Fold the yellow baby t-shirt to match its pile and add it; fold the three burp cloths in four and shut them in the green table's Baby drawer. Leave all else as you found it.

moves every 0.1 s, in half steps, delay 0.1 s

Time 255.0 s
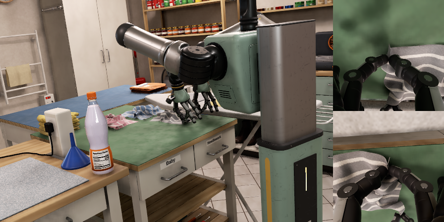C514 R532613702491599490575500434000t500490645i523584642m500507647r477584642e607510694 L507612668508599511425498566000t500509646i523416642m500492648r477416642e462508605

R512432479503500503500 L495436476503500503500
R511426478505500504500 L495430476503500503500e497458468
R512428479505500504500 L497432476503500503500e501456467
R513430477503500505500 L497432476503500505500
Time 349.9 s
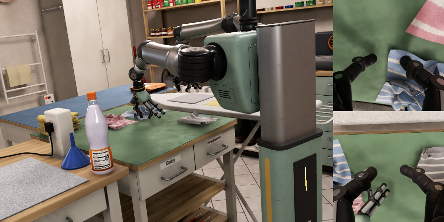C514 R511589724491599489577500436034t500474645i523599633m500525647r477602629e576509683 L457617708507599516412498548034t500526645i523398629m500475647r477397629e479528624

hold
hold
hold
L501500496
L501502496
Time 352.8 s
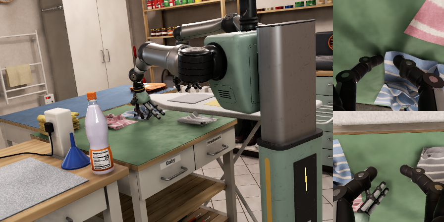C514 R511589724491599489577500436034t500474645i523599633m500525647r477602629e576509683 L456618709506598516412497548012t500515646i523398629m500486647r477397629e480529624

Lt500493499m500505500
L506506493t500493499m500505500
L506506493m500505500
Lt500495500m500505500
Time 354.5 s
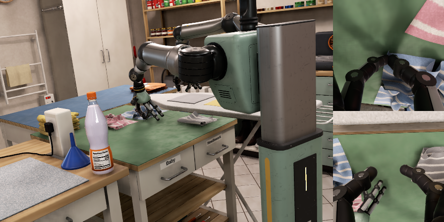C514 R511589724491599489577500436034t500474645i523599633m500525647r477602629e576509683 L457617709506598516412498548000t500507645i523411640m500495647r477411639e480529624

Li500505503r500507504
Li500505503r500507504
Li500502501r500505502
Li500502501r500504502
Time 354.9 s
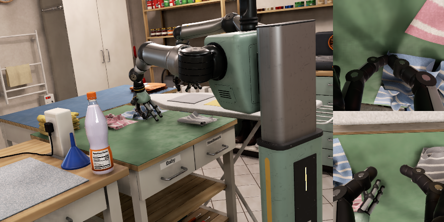C514 R511589724491599489577500436034t500474645i523599633m500525647r477602629e576509683 L457617709506598516412498548000t500507645i523415642m500495647r477417643e480529624

Li500502501r500504502
hold
hold
Li500502501
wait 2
L504502493
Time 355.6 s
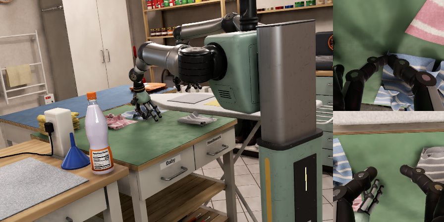C514 R511589724491599489577500436034t500474645i523599633m500525647r477602629e576509683 L457617709506598516412498548000t500507645i523418644m500495647r477422645e480529624

L507498492499502498500i500501500
L507490492
L505482491499502498500i500501500
L505478491t500489495i500503501m500517491
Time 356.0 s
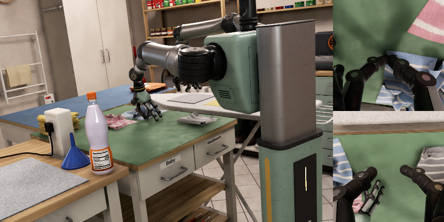C514 R511589724491599489577500436034t500474645i523599633m500525647r477602629e576509683 L457616708508599515413500549000t500506645i523419644m500495648r477422645e479528624

L504480493t500488494m500519490
L504484493t500487494
L504490495501502498500
Lt500499499i500491496m500502498r500491495
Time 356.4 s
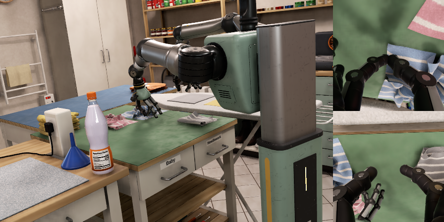C514 R511589724491599489577500436034t500474645i523599633m500525647r477602629e576509683 L458613707509598515413500549000t500506645i523422645m500495648r477422645e479526623

Li500485492r500485491
Lt500498499i500483490m500504498r500482489
Lt500496498i500488492m500506497
Li500495496m500507497r500494496
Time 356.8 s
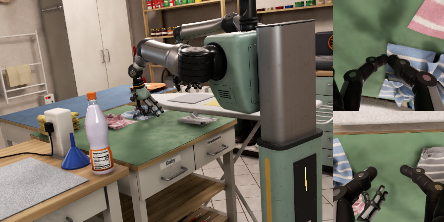C514 R511589724491599489577500436034t500474645i523599633m500525647r477602629e576509683 L458613707509598515413500550000t500507645i523405636m500493648r477405635e479526623

Li500499499r500500499
Lr500502501
Li500502501r500503502
Lt500497498i500503502
Lr500502502
hold
Li500501501m500506497
Lt500503500i500498499m500499499r500498498
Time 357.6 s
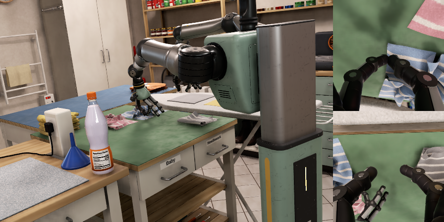C514 R511589724491599489577500436034t500474645i523599633m500525647r477602629e576509683 L458613707509598515413500550000t500507645i523407637m500494647r477407637e479526623

Lt500513500i500493495m500488500r500493495
Lt500518500i500491493m500482500r500490492
Lt500516500i500492494
hold
Lm500496500r500498498
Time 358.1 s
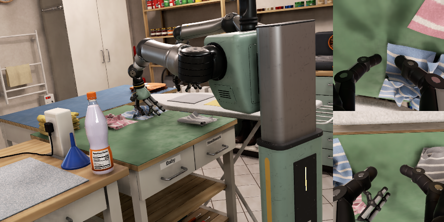C514 R511589724491599489577500436034t500474645i523599633m500525647r477602629e576509683 L458613707509598515413500550024t500521645i523399631m500480647r477399631e479526623

Lt500502500m500499500
hold
L498498499t500499500i500498498m500501500
L494498505500498500500
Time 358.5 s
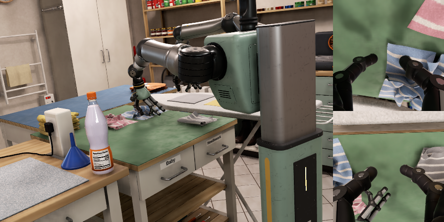C514 R511589724491599489577500436034t500474645i523599633m500525647r477602629e576509683 L458613708509598515413500550032t500526645i523399631m500476647r477399631e479526623

L493500508
L491500510502498501500
L491500508504498501500
L493502504504498499500
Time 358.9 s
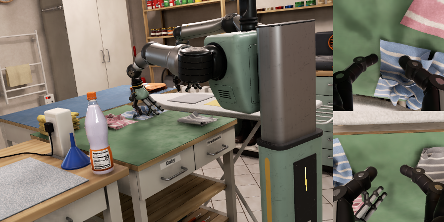C514 R511589724491599489577500436034t500474645i523599633m500525647r477602629e576509683 L455613711509598516413500549030t500525645i523399631m500477647r477399631e483531626

L496500501
L498502499502498501500
L501506496502498501500
L504508495
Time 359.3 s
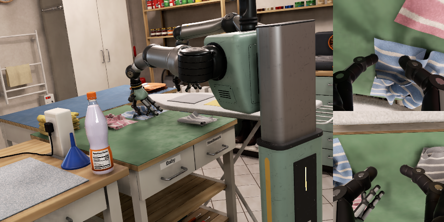C514 R511589724491599489577500436034t500474645i523599633m500525647r477602629e576509683 L454614712509598518412500548030t500525645i523399631m500477647r477399631e484533627

L502510494
L502512494
L502508494
L502504494
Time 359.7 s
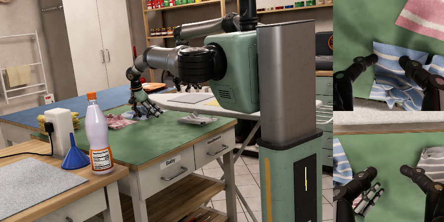C514 R511589724491599489577500436034t500474645i523599633m500525647r477602629e576509683 L454616712509598518412500548030t500525645i523399631m500477647r477399631e484534627

L502502492
hold
L502498494
hold
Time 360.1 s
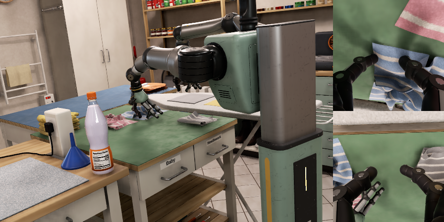C514 R511589724491599489577500436034t500474645i523599633m500525647r477602629e576509683 L454617712509598518412500548030t500525645i523399631m500477647r477399631e484535627

hold
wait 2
L504500493
L504504495
L504506495
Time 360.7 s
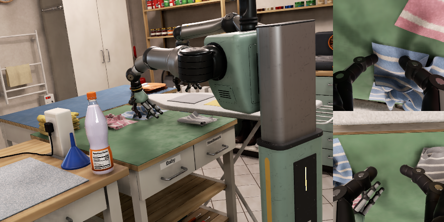C514 R511589724491599489577500436034t500474645i523599633m500525647r477602629e576509683 L454617712509598518412500548030t500525645i523399631m500477647r477399631e484535627

L504508495
L504510495
hold
hold
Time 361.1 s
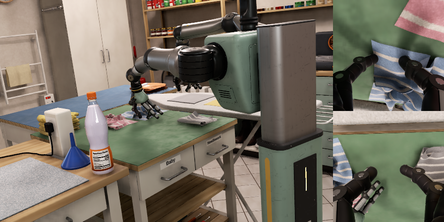C514 R511589724491599489577500436034t500474645i523599633m500525647r477602629e576509683 L454618712509598518412499547030t500525645i523399631m500477647r477399631e484536627

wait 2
Lt500498500i500498498m500502500
L504508495t500496500m500505500
hold
Lt500495500
L506508493499502498500m500504500r500498498
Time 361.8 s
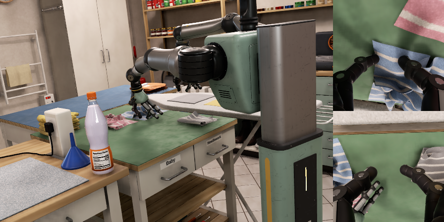C514 R511589724491599489577500436034t500474645i523599633m500525647r477602629e576509682 L454618712509598518412499547025t500523645i523400631m500480646r477399631e484536627

Lt500495500m500504500
Lm500504500
L511508491499500496500t500495500m500504500
Lt500495500m500504500
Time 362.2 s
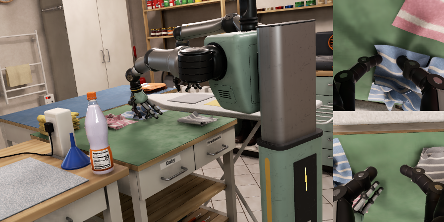C514 R511589724491599489577500436034t500474645i523599633m500525647r477602629e576509683 L454618713509598518412499548020t500521645i523400631m500484646r477400631e485537627

Lt500495500m500504500
Lt500495500m500504500
Lt500494500m500504500
Lm500505500
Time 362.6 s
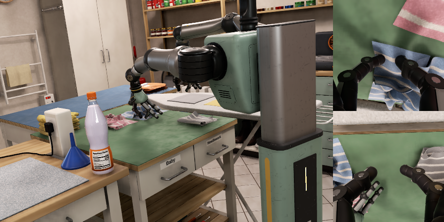C514 R511589724491599489577500436034t500474645i523599633m500525647r477602629e576509683 L454617713510598519412500548012t500519645i523400631m500489646r477400631e484536627

Lt500494499m500505500
Lt500494499m500505500
L509508490t500494499m500505500
L509502490496502499500t500494500m500505500
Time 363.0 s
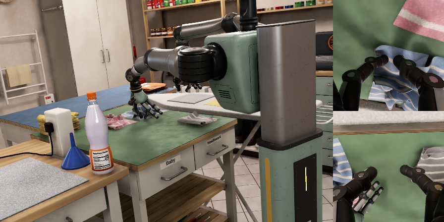C514 R511589724491599489577500436034t500474645i523599633m500525647r477602629e576509683 L454617713510598519412500548004t500515645i523400631m500494647r477400631e484536627

L510496488m500505500
L509488490498502499500t500494500m500505500
L507484490498502499500t500495498i500498498m500508497r500498498
L507482490498502501500t500491496i500501501m500515493r500501500
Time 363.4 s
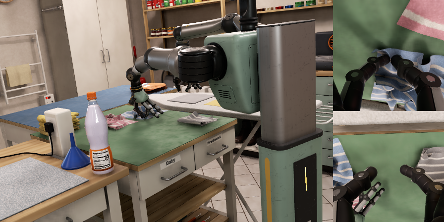C514 R511589724491599489577500436034t500474645i523599633m500525647r477602629e576509683 L455616712511598517413501549000t500512646i523400631m500495648r477400631e485535627

L507484490t500487494i500504504m500521489r500504503
L507488492i500507505r500506505
Li500507506r500505504
L502498492i500507505r500503502
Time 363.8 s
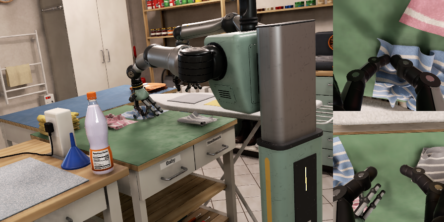C514 R511589724491599489577500436034t500474645i523599633m500525647r477602629e576509683 L456614711510598515413501550000t500512646i523404635m500496648r477406637e485532627

Li500507504r500503502
Li500507504
Li500506503r500503502
L508496488500502500500i500507504
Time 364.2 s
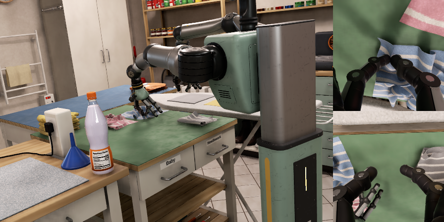C514 R511589724491599489577500436034t500474645i523599633m500525647r477602629e576509683 L456614711510598515413501550000t500512646i523413641m500496648r477410639e485532627

L514492479i500507503
L523486469500504500500i500506503
L531482459499504502500e454468472
L534482454499506502500i500502501
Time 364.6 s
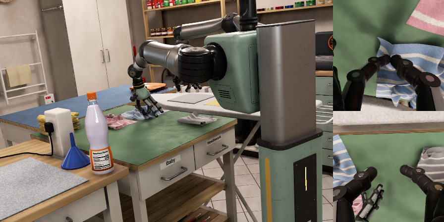C514 R511589724491599489577500436034t500474645i523599633m500525647r477602629e576509683 L460612707510598515414501552000t500512646i523421644m500496648r477412641e476524622

L534484454499506502500
L532486455499506502500
L532490455498506499500
L532492455498506499500
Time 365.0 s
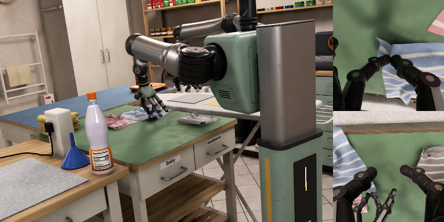C514 R511589724491599489577500436034t500474645i523599633m500525647r477602629e576509683 L466609699509598515416499555000t500512646i523422645m500496648r477413641e468519614

L530492455
L528492454498504499500
L527494451498506501500
L527494451498506501500
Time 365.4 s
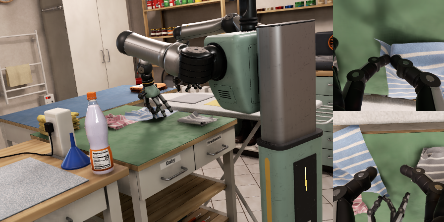C514 R511589724491599489577500436034t500474645i523599633m500525647r477602629e576509683 L472608689509599514418500558000t500512646i523422645m500496648r477413641e461515607

L523496450498506499500
L521496450498506499500
L521496448
L520496452498504501500
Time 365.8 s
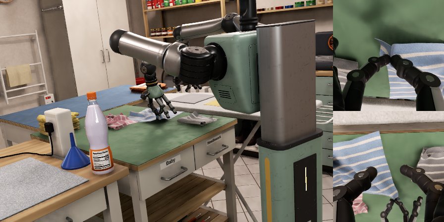C514 R511589724491599489577500436034t500474645i523599633m500525647r477602629e576509683 L478607678509599512421500562000t500512646i523422645m500496648r477413641e454513598

L517498455
L514498465498504499500e492492485
L510498472
L507498483500502500500
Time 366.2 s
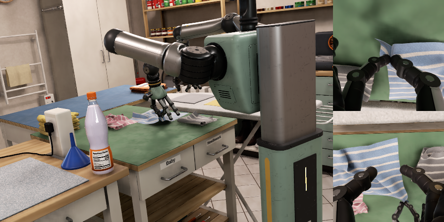C514 R511589724491599489577500436034t500474645i523599633m500525647r477602629e576509683 L481607670509599511423500563000t500512646i523422645m500496648r477413641e452512594

hold
hold
hold
hold
hold
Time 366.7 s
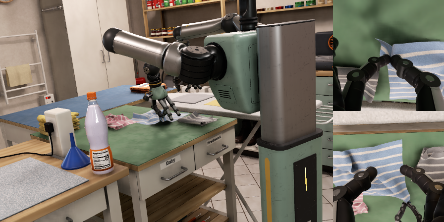C514 R511589724491599489577500436034t500474645i523599633m500525647r477602629e576509683 L481607668509599511423500564000t500512646i523422645m500496648r477413641e451512593

L502498501
hold
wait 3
R501508488500496500500t500502500m500498500
R499520481502492499500t500503499i500503497m500494498r500499501
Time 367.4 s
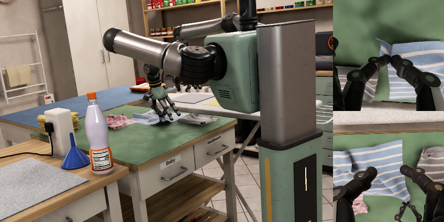C514 R511589724491599489577500437034t500474645i523599633m500525647r477602629e577509683 L481607668509599511423500564000t500512646i523422645m500496648r477413641e451512593

R497532476505488497500t500501500i500504496m500498500r500501500
R495538474507486498500t500503499i500504497m500495499r500500501
R497542476507486496500t500500501m500502501r500500499
R497542482507486496500r500499500
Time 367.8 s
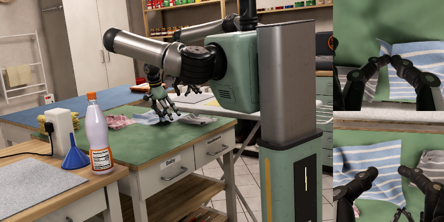C514 R510596719494599492582500443029t500475645i523599633m500522646r477603629e578511684 L481607668509599511423500564000t500512646i523422645m500496648r477413641e451512593

R498544487505486497500i500502498r500501499
R500544492504490499500m500501500
R503542497502494499500
R504538499
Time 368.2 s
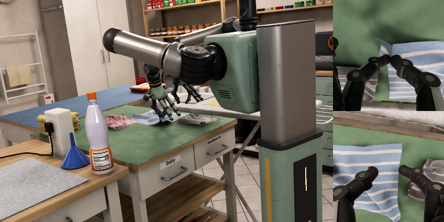C514 R509607717497600495588501452030t500475645i523602630m500523647r477603629e576516685 L481607668509599511423500564000t500512646i523422645m500496648r477413641e451512593

R502528499
R503520497
R503510497
hold
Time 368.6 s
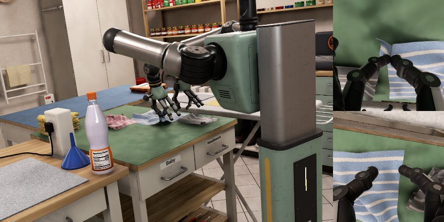C514 R509613717497600495588500452030t500475645i523602629m500523647r477603629e576518685 L481607668509599511423500564000t500512646i523422645m500496648r477413641e451512593

R502498499
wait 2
R502502499
R502506501
R502510501
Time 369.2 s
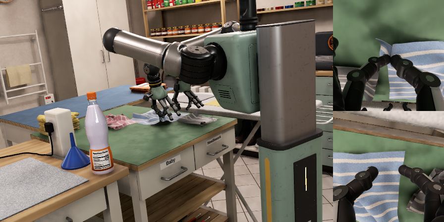C514 R509614717497600495588500452030t500475645i523602629m500523647r477603629e575519685 L481607668509599511423500564000t500512646i523422645m500496648r477413641e451512593

R500512500
R499512502
R499510502
R502506501
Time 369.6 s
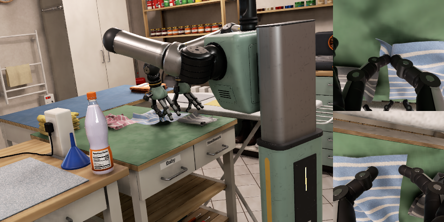C514 R509617718497600495588500452030t500475645i523602629m500523647r477603629e574522685 L481607668509599511423500564000t500512646i523422645m500496648r477413641e451512593

R504504499
R504502499
hold
hold
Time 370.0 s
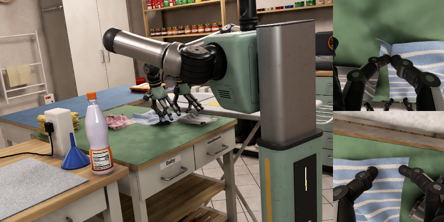C514 R508618718497600495588500452030t500475645i523602629m500523647r477603629e574522685 L481607668509599511423500564000t500512646i523422645m500496648r477413641e451512593

hold
hold
R502498499
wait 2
R502500499
R502502499
R502506499
R503508497
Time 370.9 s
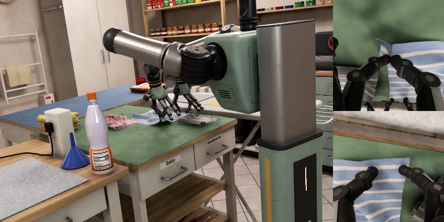C514 R508618718497600495588500452030t500475645i523602629m500523647r477603629e573523685 L481607668509599511423500564000t500512646i523422645m500496648r477413641e451512593

R503508497
R503510497t500500499
R503508497500500500500
hold
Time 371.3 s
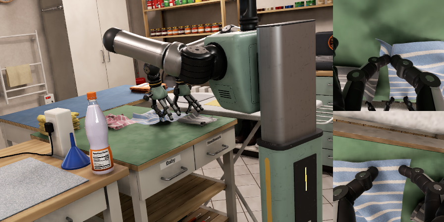C514 R508619719497600496588501452030t500476645i523602629m500523646r477603629e574523685 L481606668509599511423500564000t500512646i523422645m500496648r477413641e451512593

hold
hold
R503508497t500504499i500498502m500493499r500497502
Rt500508498i500494505m500487497r500494505
Rt500510497m500485495r500494505
